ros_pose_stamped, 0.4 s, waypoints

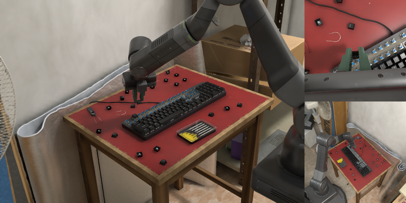R 626 162 76, 31 -16 -94, -47 -88 -1, 14. Base. Camera -246 918 710, 63 -60 -49, -71 -71 -5
pose: {position: {x: 0.6260, y: 0.1616, z: 0.0764}, orientation: {x: 0.955, y: -0.240, z: 0.173, w: 0.040}}
gripper: {position: 0.0140}
base: {forward: 0.0000, left: 0.0000, turn_left: 0.000}

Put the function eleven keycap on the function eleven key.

pose: {position: {x: 0.6181, y: 0.1288, z: 0.0914}, orientation: {x: 0.851, y: -0.496, z: 0.152, w: 0.086}}
gripper: {position: 0.0119}
base: {forward: -0.0001, left: 0.0002, turn_left: 0.000}
